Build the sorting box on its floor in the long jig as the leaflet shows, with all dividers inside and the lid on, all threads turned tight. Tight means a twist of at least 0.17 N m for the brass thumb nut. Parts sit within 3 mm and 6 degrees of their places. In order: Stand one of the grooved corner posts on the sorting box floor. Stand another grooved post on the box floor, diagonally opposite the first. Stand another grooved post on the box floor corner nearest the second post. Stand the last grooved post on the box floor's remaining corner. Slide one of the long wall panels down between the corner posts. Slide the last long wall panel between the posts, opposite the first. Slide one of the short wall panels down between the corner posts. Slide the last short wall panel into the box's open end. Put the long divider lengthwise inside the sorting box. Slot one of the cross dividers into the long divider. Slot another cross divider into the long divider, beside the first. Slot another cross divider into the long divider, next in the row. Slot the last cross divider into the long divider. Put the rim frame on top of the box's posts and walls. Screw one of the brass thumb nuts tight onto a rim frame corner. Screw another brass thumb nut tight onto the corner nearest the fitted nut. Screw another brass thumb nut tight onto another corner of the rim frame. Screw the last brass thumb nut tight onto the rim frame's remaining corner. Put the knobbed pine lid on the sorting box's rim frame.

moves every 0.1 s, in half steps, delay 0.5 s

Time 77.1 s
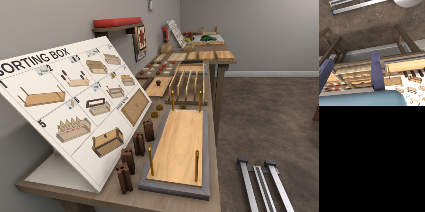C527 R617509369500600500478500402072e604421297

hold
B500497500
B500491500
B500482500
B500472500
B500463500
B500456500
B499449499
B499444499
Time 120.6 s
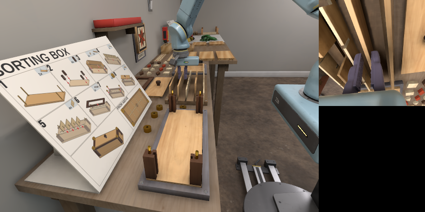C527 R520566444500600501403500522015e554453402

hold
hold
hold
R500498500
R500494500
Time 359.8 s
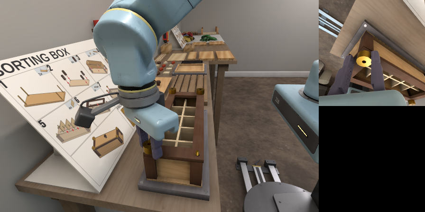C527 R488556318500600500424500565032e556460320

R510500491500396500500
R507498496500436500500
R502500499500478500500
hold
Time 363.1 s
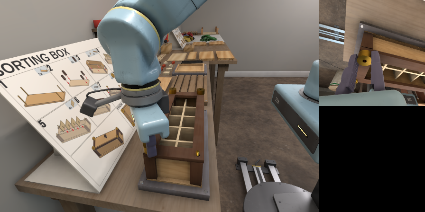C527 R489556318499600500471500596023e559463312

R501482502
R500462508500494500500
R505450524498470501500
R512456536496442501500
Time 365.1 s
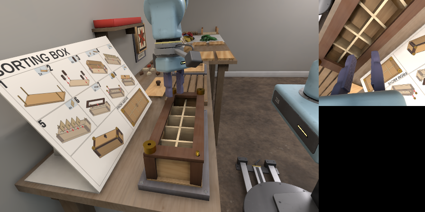C527 R504546355500599488437490423029e562437363

R521498554496408516500
R523500554496408516500
R523500554495408518500
R522500556495408520500
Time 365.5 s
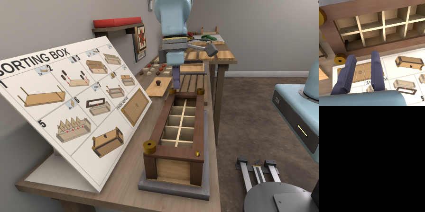C527 R510546367500599484504484401029e565436379

R521500554495410520500
R521506552495412520500
R519530545497426518500
R513560532497446513500
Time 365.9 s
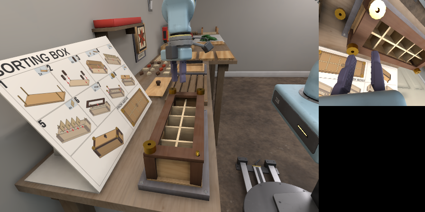C527 R514546379500598480569486429029e570436394

R505584517498470507500
R502590506
R500572500
R500548500
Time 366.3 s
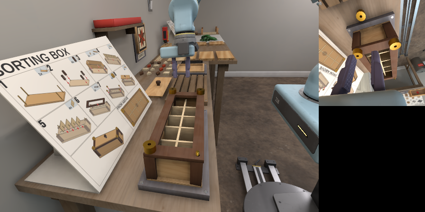C527 R519549390500597477599497485029e575439409

R500524500
hold
hold
hold
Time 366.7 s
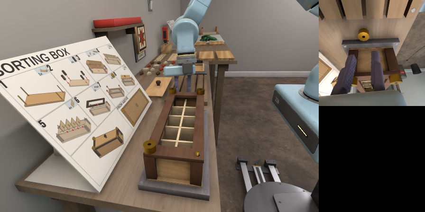C527 R520566392500597476600499499029e566450417

R500512500
R500524500
R500530500
R500528500
R498526501
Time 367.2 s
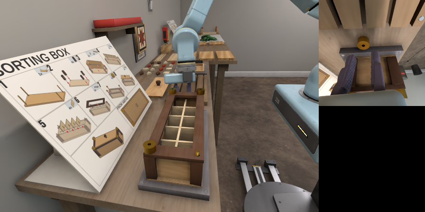C527 R520569392500597476600500498029e564452417

R498522501
hold
R500502500
hold
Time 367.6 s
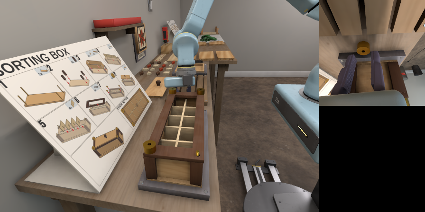C527 R520574392500597476600500498029e561456418

R500500500498500499500
R500500500
R500500500500500500500
hold
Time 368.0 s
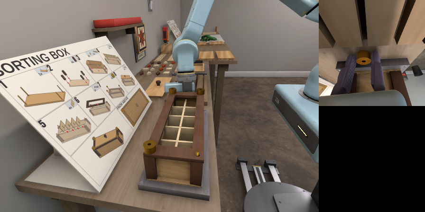C527 R520578392500597476600500498029e559458418

R500500500500500500471
hold
hold
hold
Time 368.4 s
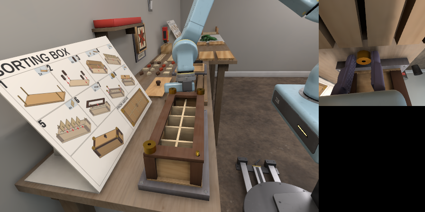C527 R520578392501597475600499498029e559458419

hold
hold
R500496500
R500474500
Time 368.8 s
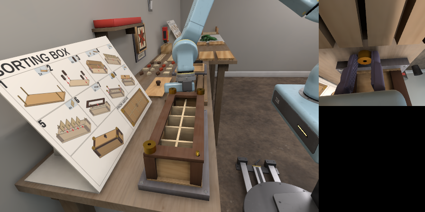C527 R520578392500597475600499498024e559458419

R500446500
R502418499
R501402496500498500500
R499404482502492499500
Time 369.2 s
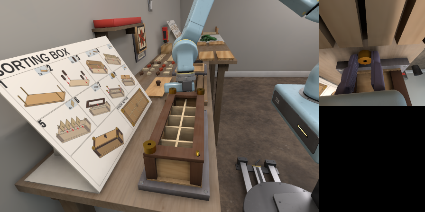C527 R520578392501597475600499498023e560458419

R497420459502482499500
R495456429502466501500
R493486407504456501500
R489500395504452501500
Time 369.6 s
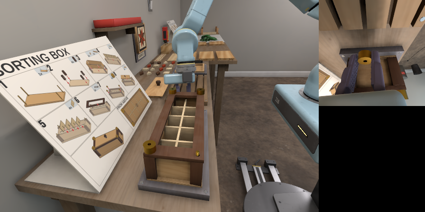C527 R520564392500597475600499498023e569447416

R489500393504450501500
R491500394502450501500
R491500394500450500500
R491500394499450498500
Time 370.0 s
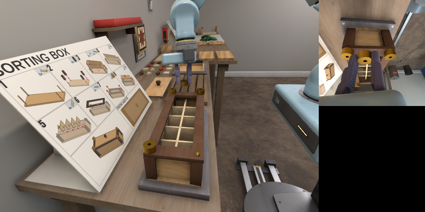C527 R519550380504597478598500517023e570441407

R492500396499450498500
R492498396499452498500
R492498396498452499500
R491500394497450497500
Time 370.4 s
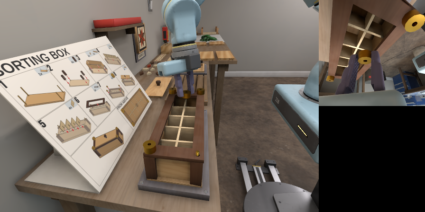C527 R517550357511598483585500553023e560444396

R492500403496454495500
R493502423497464497500
R496502447498476499500
R499502473498488499500
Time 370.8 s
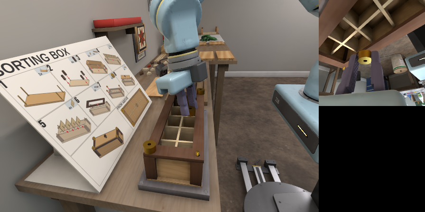C527 R515550334518598489559499581023e550450383

hold
hold
hold
hold
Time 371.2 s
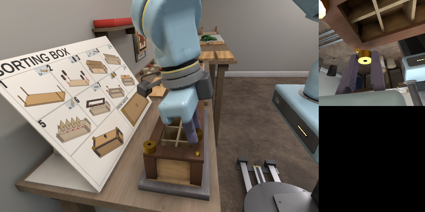C527 R513551315524597493531499595023e543457372

R500508500501500502500
R502516499
R502518499501500502500
R500512500
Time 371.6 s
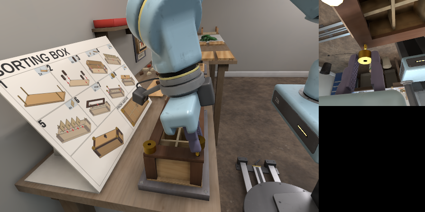C527 R513551313524597493527500596023e542458372

R500510500
R500510500
hold
hold
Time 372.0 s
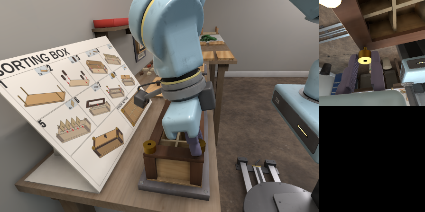C527 R513554313523597494527500596023e542459371

R505504496500542500500
R509504495500586500500
R510504493500600500500
R510504493500600500500
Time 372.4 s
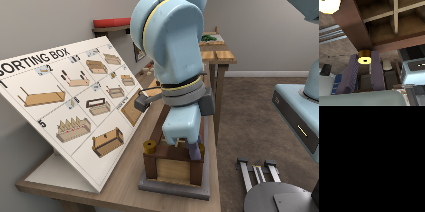C527 R513555313523597494528500596023e541459371

R510504491499600498500
R507504490499602498500
R507504488499602498500
R507506488501600498500
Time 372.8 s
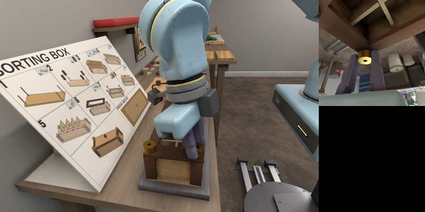C527 R515555312517597483571500570023e545455372

R504506486501602498500
R503506487499598496500
R503506489499592496500
R503508489499592496500
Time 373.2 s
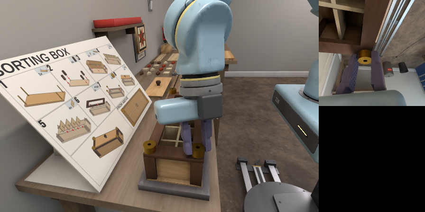C527 R515555310500597475600501501023e553446365

R501508489499592496500
R501510489498594494500
R500510492498598494500
R498510492499600496500e540528404
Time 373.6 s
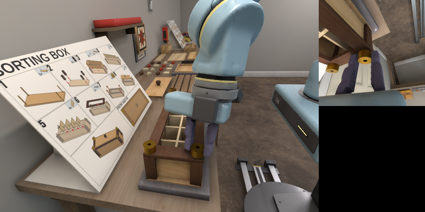C527 R515555308483597482574501433023e563440347

R496512495497604497500e535538403
R495512497497610497500e527546411
R494512500499616498500e517554419
R494512502499618498500e507558429
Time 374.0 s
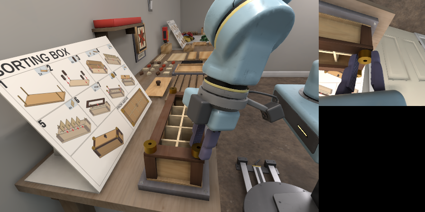C527 R513555307475597498513501401023e573441327

R495512504498616499500
R498512507499618498500
R500512508499618498500
R504512507499620498500
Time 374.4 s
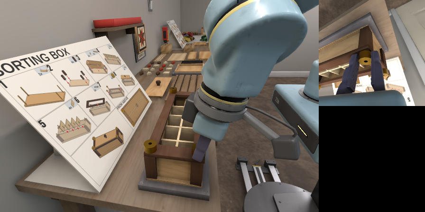C527 R511554308481597517435500424022e580449307

R507512509499618498500
R510512507501618498500
R510512506501596498500
R508512500501550498500
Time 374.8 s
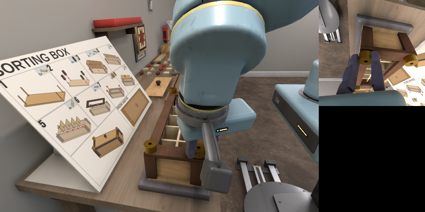C527 R509554310500597524400500502022e578461297

hold
hold
R504512499500500500510
R502512499500492500500
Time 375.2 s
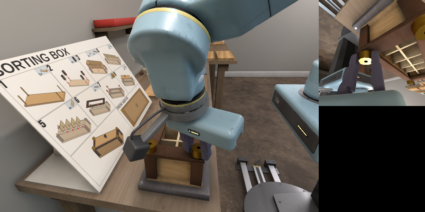C527 R510554312517597516434500575022e574469294

R500508494498452501500
R497504488495408504500
R497502482492388502500
R500502479492384500500
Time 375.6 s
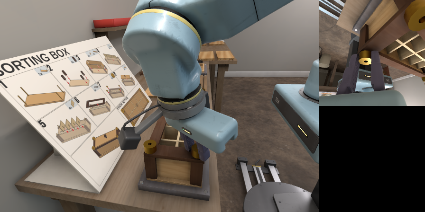C527 R510555312518597515438499579026e573470294

R505502480492382500500
R507502481492382500500
R508500485491384498500
R509498487493384496500
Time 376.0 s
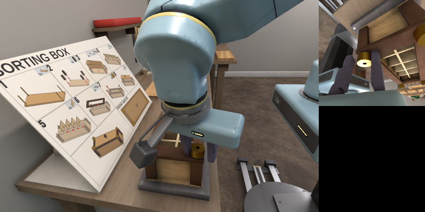C527 R509556311506598520406499533032e576464296

R511496489495384495500
R512498492496386495500
R513498496496386495500
R515498500498386494500
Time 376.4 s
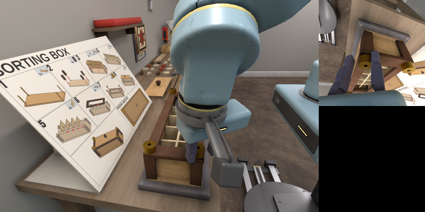C527 R510556308491599513415500447032e576453306

R513498503500386494500
R512498505502386493500e473494553
R511498509503386495500
R511500511503388497500
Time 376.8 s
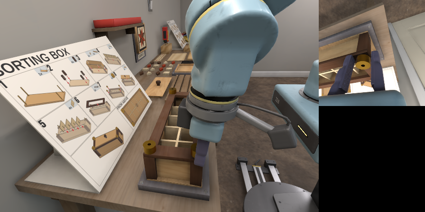C527 R513556306490599501487500401032e571445322

R506500513505386496500
R504500513508384498500
R502500514504386501500
R498500515502386501500
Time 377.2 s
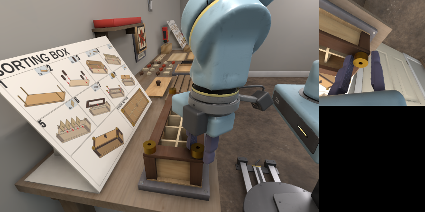C527 R516556307496600497568500427032e565443334

R494500516500386500500
R493500512500388500500
R488500510500388500500
R487500504500394500500
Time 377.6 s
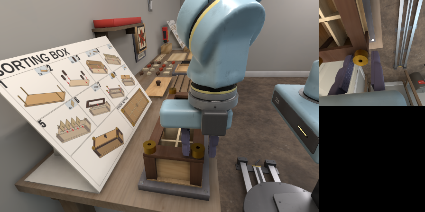C527 R517556310500600500600500505032e560443343

R490500501500432500500
R496500501500476500500
hold
hold
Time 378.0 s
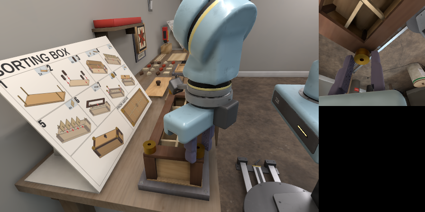C527 R515556312500600500560500580032e555445353

R499500498500512500468
R499500498500528500500
R503500497500562500500e515490473
R507500494500596500500
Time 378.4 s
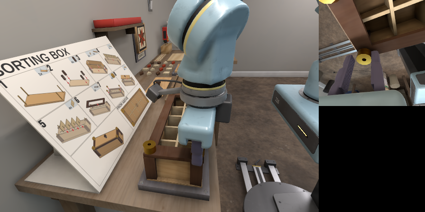C527 R514556313500600500533500594032e553447356

R508500492500610500500
R507500490500612500500
R506502490500614500500
R505502488500614500500
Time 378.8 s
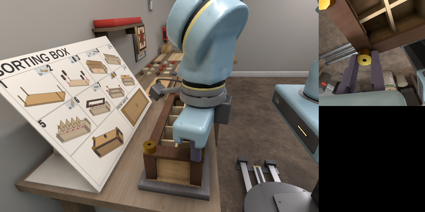C527 R514556312500600500556500583023e554446353

R503502489499612498500
R501502489499612498500
R499502490499612498500
R499502490499614498500e518506453
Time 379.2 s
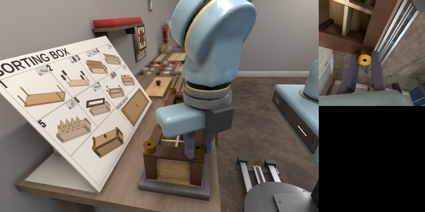C527 R515556310500600500599500512022e559444344

R498502492499612496500e518508453
R496504493499614496500
R496504495499614496500
R497504497499614496500
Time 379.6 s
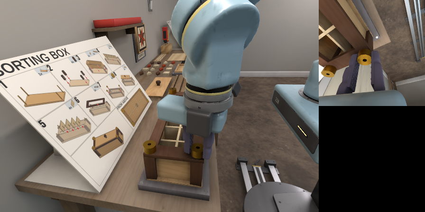C527 R514556308499600500574501433022e563444335

R496504499499612496500
R498504499499612496500
R498506501499614496500
R501506502499614496500
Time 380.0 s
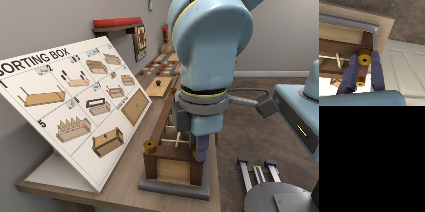C527 R512556308499600501497501400022e567446325

R501506504499612496500
R503506503499612496500
R505506503499612496500e518526453
R507508502499612496500
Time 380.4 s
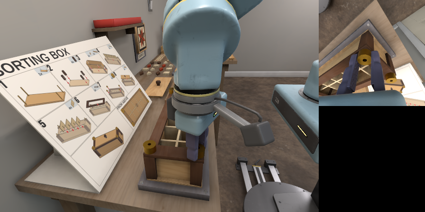C527 R510555309499600501422500437022e570449317

R509508502499614496500
R511508501499604498500
R508508498499564498500
hold
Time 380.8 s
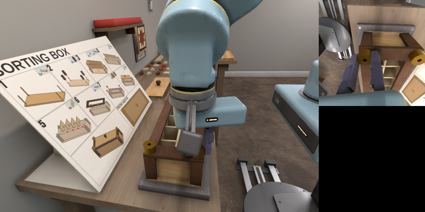C527 R509555311499600501402499518022e573453308

hold
hold
R501508496499500498510
R499508498499492498500
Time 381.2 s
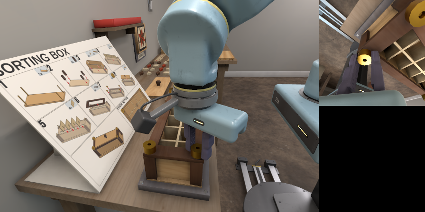C527 R510555313499600501437499578022e577458300

R496508493498450499500
R495502489498406499500
R494500487498388501500
R498500484498384501500
R500498484500382500500
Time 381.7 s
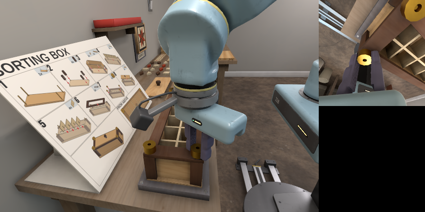C527 R510555313499600501438499579026e577459300

R502498485501384502500
R504498486499384502500
R507498490498384501500
R510500491500386500500
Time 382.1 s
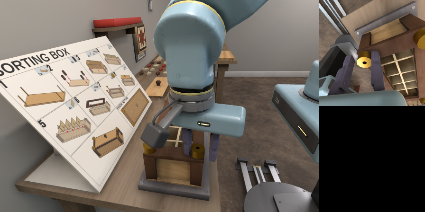C527 R509556311500600500402500522032e572453309

R512500492500386500500
R513498496500386500500
R515498500499388502500
R515500502499386502500e491488534
